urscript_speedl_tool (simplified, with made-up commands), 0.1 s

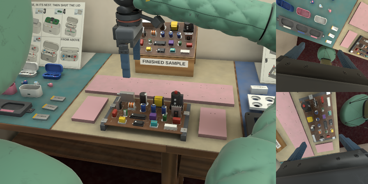R -31 331 712, 0 100 0, -23 0 -97, 110. L -415 265 792, 0 100 0, 99 0 -12, 110. Camera 1350, -2 52 86, 100 4 0

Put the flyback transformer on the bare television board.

halt
